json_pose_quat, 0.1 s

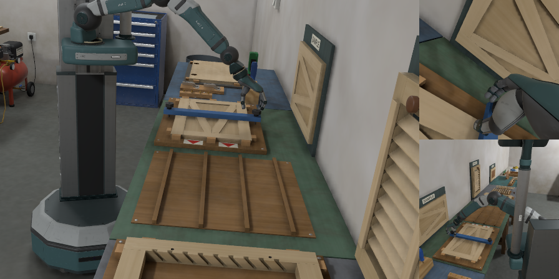R 390 640 60, 0 0 -100, 48 88 0, 49, tips 15 15 125, 24 79 125, 7 79 126. Base. Camera 2093 -126 643, -88 31 -37, 30 95 8
{"arm": {"position": [0.390, 0.640, 0.060], "rotation": [0.000, -0.247, -0.969, 0.001], "gripper": 0.049, "thumb": [0.015, 0.015, 0.125], "index": [0.024, 0.079, 0.125], "middle": [0.007, 0.079, 0.126]}, "base": [0.000, 0.000, 0.000]}

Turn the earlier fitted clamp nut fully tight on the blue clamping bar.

{"arm": {"position": [0.402, 0.648, 0.060], "rotation": [-0.004, -0.247, -0.969, 0.000], "gripper": 0.043, "thumb": [0.015, 0.021, 0.124], "index": [0.024, 0.076, 0.124], "middle": [0.006, 0.076, 0.125]}}
